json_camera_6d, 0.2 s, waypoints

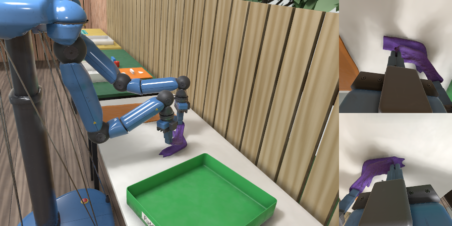R -4 133 1320, 6 88 47, -67 39 -64, 3. L 54 48 1505, -7 90 42, 22 43 -88, 4. Base. Camera 1557, 7 -90 -43
{"right": {"position": [-0.004, 0.133, 1.320], "rotation": [0.742, 0.279, -0.610, -0.668, 0.387, -0.636], "gripper": 0.003}, "left": {"position": [0.054, 0.048, 1.505], "rotation": [0.972, -0.036, 0.230, 0.223, 0.429, -0.875], "gripper": 0.004}, "base": [0.000, 0.000, 0.000]}

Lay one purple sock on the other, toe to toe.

{"right": {"position": [0.013, 0.150, 1.334], "rotation": [0.729, 0.314, -0.608, -0.684, 0.320, -0.656], "gripper": 0.000}, "left": {"position": [0.075, 0.066, 1.520], "rotation": [0.978, -0.030, 0.206, 0.198, 0.436, -0.878], "gripper": 0.000}, "base": [0.000, 0.000, 0.000]}
